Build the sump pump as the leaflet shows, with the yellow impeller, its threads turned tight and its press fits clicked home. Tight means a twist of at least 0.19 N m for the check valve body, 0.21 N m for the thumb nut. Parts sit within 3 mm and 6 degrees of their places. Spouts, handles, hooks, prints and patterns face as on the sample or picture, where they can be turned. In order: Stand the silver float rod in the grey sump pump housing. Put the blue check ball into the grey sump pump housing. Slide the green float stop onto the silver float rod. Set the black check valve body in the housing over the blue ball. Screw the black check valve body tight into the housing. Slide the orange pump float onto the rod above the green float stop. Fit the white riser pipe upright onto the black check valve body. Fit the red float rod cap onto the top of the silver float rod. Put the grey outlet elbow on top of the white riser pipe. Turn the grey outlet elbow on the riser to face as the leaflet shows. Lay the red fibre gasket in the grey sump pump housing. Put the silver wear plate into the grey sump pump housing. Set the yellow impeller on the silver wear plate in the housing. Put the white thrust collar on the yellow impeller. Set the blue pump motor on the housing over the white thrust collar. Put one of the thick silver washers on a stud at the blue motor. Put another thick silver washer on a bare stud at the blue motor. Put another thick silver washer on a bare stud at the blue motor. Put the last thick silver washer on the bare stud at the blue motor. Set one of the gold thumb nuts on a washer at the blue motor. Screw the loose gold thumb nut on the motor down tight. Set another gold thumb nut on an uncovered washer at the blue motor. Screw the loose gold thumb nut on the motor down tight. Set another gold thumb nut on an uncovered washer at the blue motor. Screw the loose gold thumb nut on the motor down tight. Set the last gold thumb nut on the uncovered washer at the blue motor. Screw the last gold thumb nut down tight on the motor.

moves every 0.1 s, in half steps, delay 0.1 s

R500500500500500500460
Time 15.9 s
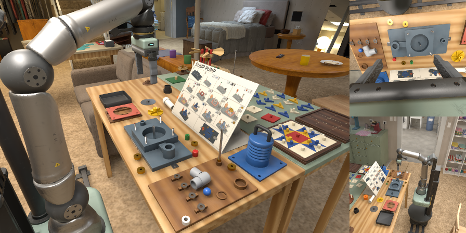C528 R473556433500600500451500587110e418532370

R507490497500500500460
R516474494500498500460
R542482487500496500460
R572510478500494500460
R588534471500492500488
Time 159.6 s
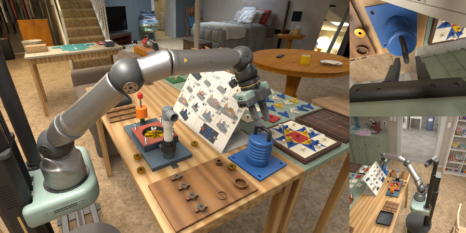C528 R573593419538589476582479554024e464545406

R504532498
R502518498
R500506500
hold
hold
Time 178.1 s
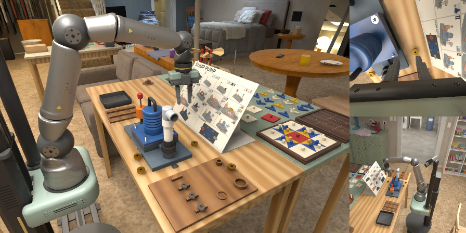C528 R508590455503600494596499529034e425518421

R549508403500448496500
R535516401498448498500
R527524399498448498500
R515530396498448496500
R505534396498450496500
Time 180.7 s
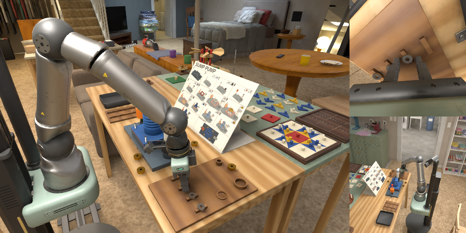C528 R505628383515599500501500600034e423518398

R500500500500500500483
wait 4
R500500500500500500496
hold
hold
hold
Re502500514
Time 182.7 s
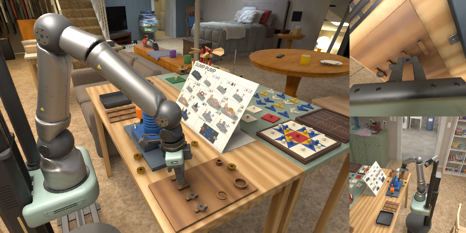C528 R500622385515599500502500600020e418516407

R422468558500508500500
R426474564500508502500
R430476568502508502500
R434478574502508502500
R438480578500510502500
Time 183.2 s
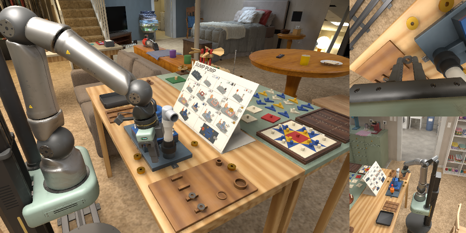C528 R479613401516599499509500600020e391512413

R442484582500510502500
R443484584500508500500
R449486585502508500500
R453488589502508502500
R459490593502508502500e470508509
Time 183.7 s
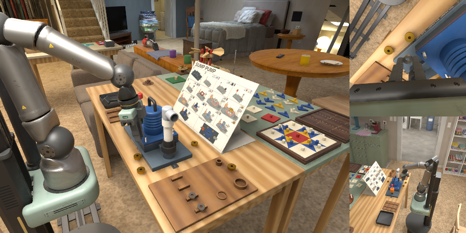C528 R463608423516599497518500598020e372514416

R463492595500508500500
R473496595500508500500
R481502597502506500500
R492510580502504500500
R502516554
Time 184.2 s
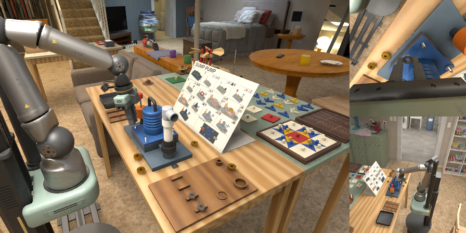C528 R454607449515599495525501597020e369515418

R507514528502502500500
R504506510
hold
hold
R500510500
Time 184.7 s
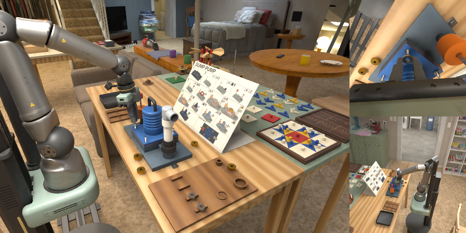C528 R455609457515599496527500596020e374514418

R498520500
R500526500
R500526500
R500526500
R500522500
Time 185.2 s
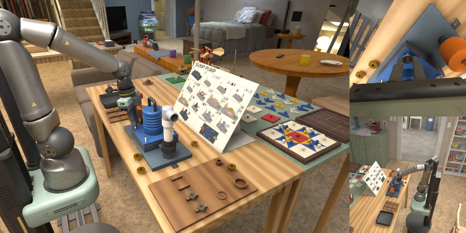C528 R454614457515599496527500596020e377513419

R500514500
hold
hold
R500502500500500500511
hold
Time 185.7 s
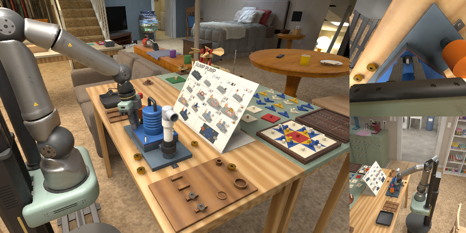C528 R454617457515599496527500596020e379513419

hold
hold
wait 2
R498474498500496500503
R496446490500492502500
R497432464500484502500
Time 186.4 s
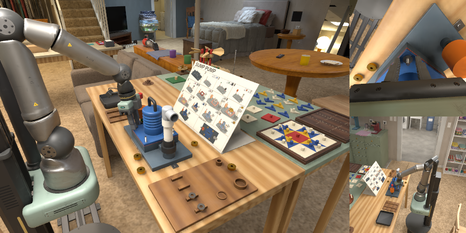C528 R454616456515599496526500597034e378513419

R504432438500478502500
R512446418500472502500
R523466407498468502500
R533482401498464502500
R539494403500464502500
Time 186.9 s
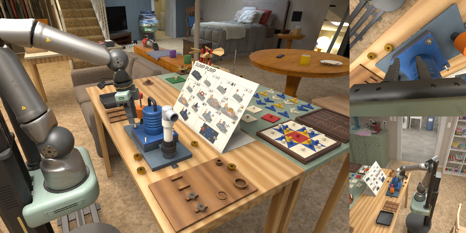C528 R457600439514599499503500600034e366516414

R545504403498462502500
R549508405498460502500
R555514410500460500500
R559518412500458500500
R559522414498458500500
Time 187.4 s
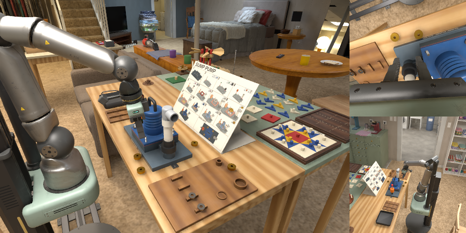C528 R469601413511599505467499594034e377513412

R563524416498460498500
R566526420500460498500
R568530424500462498500
R570532428500464498500
R574534430500464498500
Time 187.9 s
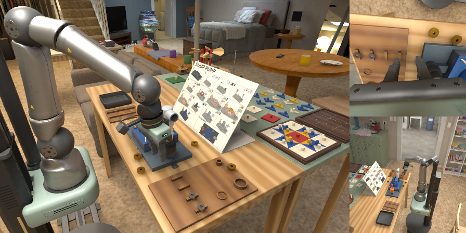C528 R486607390509599509434499575034e402513411

R578538436500468498500
R578538446500472496500e597532471
R569536464502478496500
R553532480500484498500
R530520493500492498500
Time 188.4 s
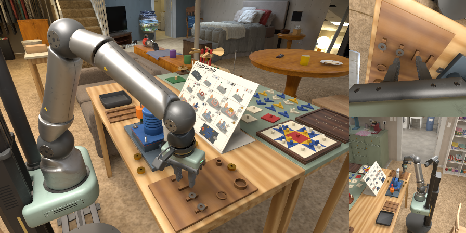C528 R507617374508599513416499554034e430520405

hold
hold
hold
R500516502
R500532502
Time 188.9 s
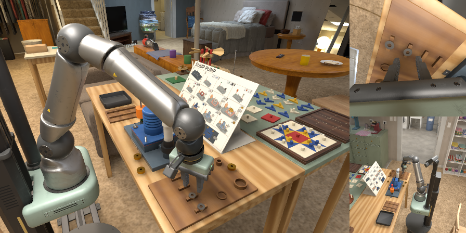C528 R510620373508599514414500551034e434522404

R502538502
R500532502
R500520502
hold
hold
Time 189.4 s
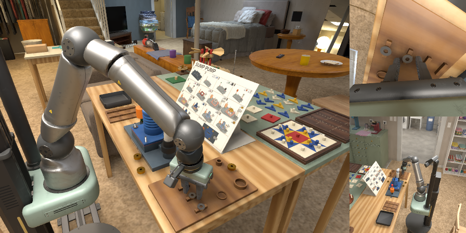C528 R511628374508599514414500551034e437524403

hold
R500500500500500500483
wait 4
R500500500500500500496
hold
hold
R486480500500498500500
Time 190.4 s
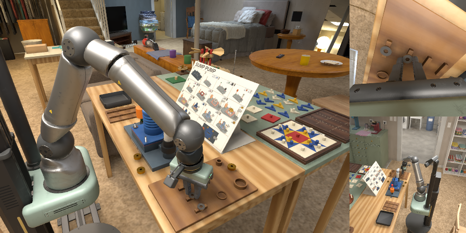C528 R511628374508599514414500551020e437524403

R468460503500496500500
R441452516498494500500
R421456536500492502500
R414460552500492500500
R418468562500490500500
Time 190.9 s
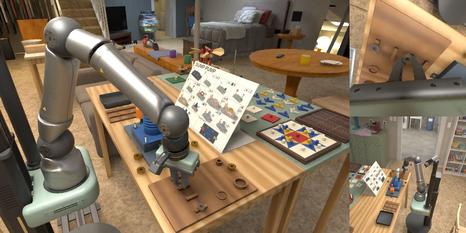C528 R499618378508599513412500547020e423517406

R422472572500488502500
R428474578500488502500
R435476586502488502500
R443478590502488502500
R449482595500488500500
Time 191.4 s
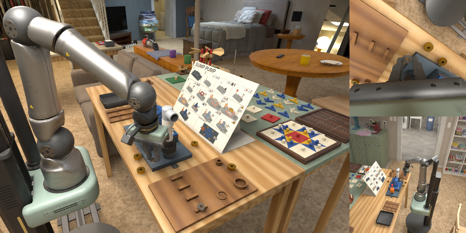C528 R478611398506599514407501538020e397512411

R457486599500490500500
R469490601502490502500
R481496599502490502500
R496506580
R504514554502496500500
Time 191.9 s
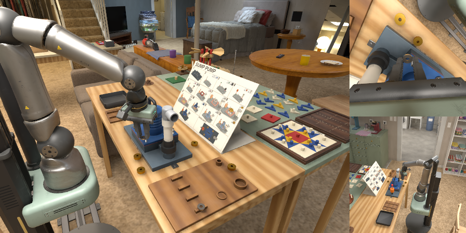C528 R468607425504599514404500528020e383512412

R507512528
hold
hold
hold
hold
R500510498
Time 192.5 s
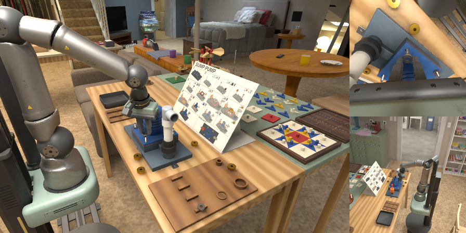C528 R469609432504599515404500526020e385512413

R500520500
R500524500
R500526500
R500526500
R500524500
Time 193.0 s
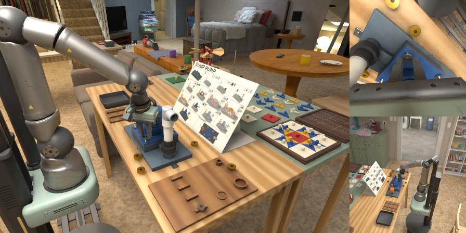C528 R469614432504599515404500526020e388512413

hold
R500504500
R500500500
hold
R500500500500500500511
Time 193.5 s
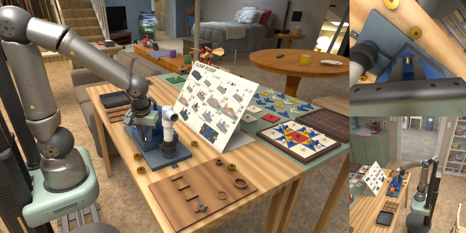C528 R469617432504599515404500526020e390512413

hold
hold
hold
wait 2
R498474494500502500503
R497450482500504500500
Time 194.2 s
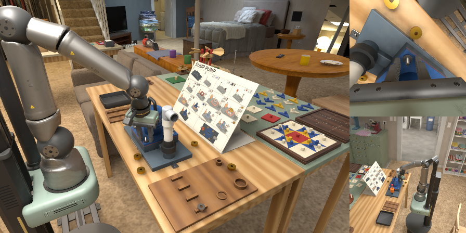C528 R469617432504599515404500527032e390512413

R499446450500508500500
R506456420498512500500
R517470400498516500500
R529484397500516500500
R541498399500518500500
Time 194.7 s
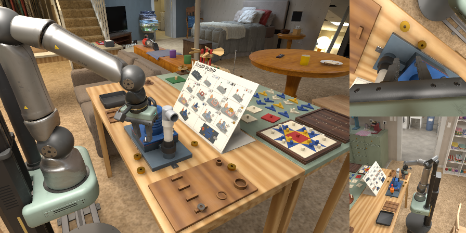C528 R471605413506599514407500537034e383512412

R545506401498520500500
R553510406498520500500
R559514410500520500500
R565518414500520500500
R569522416498520500500
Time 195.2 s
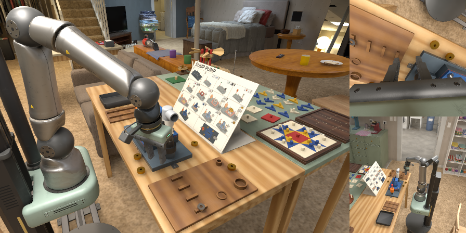C528 R485607387508599513415500553034e401512410

R574524422498520500500
R578528428500520500500
R582532434500518498500
R584532446500514498500
R575532466500512498500
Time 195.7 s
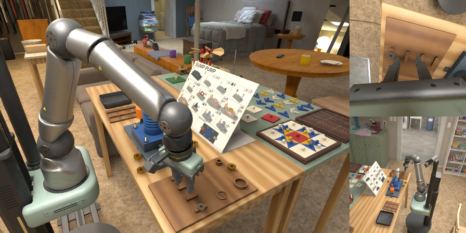C528 R504614368510599512425499567034e428519405

R559530484498508498500e551528481
R532518495498504498500
hold
hold
hold
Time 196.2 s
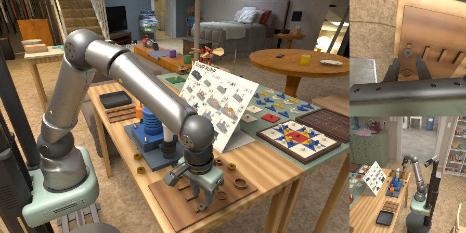C528 R516620363511599511430500571034e440526401

hold
R500516502
R500532502
R502538502
R502532502
R502518502
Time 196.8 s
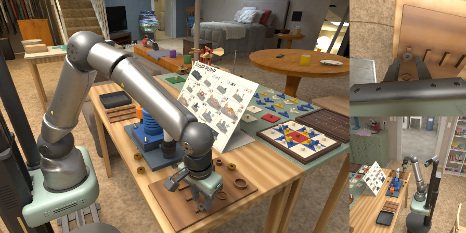C528 R516624363511599511430500571034e441527400

R500506500
hold
hold
R500500500500500500482
hold
hold
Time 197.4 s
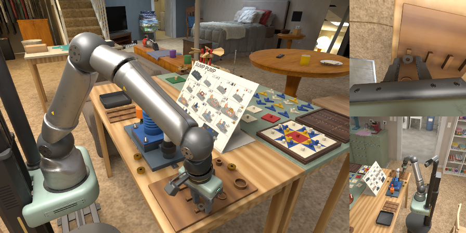C528 R517628363511599510430500571023e442527400

hold
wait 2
R512482508500494500500
R527466521498484502500
R545462545496472502500
R554466566496460500500
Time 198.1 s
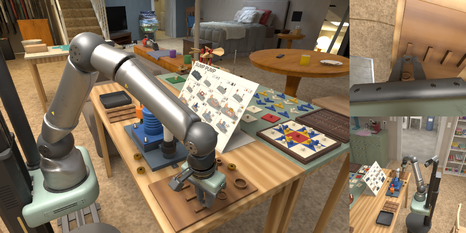C528 R519624365510599510426501567020e443527401

R552468582496452500500
R543470589494446502500
R533474595494442502500
R521476595496440502500
R509478594498438502500
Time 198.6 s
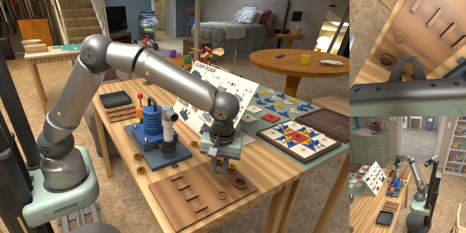C528 R532615388504600509404502526020e447529407

R499480596498438502500
R487482594498440502500
R479482591500440502500
R467484589502438504500
R459486587502438504500
